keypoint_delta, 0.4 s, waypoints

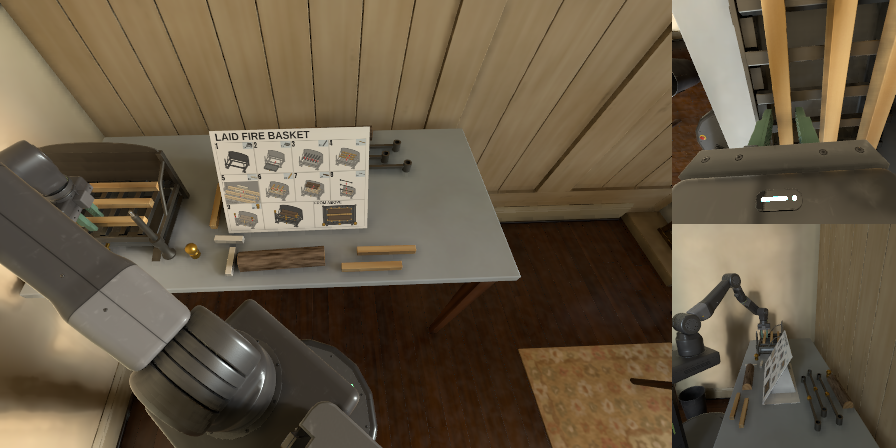R -656 704 477, 0 100 1, -2 -1 100, 31. Base. Camera 810, 0 83 55, 100 0 0

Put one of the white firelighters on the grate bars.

R502474501500499501500499501 B500500500
